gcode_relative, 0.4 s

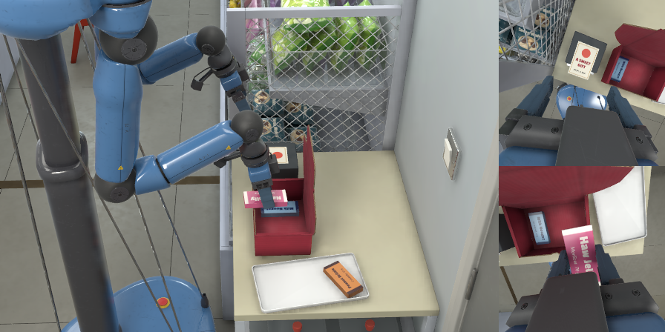R 366 -191 192, 21 -2 -98, -9 -100 0, 46. L 367 109 262, 37 0 -93, 0 -100 0, 94. Base. Camera 69 -1494 1407, 15 75 -64, 98 -19 -1

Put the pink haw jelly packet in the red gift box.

T1 G91 G1 X36.2 Y50.0 Z-47.3 A-0.3 B-1.0 C-2.7 S44.3
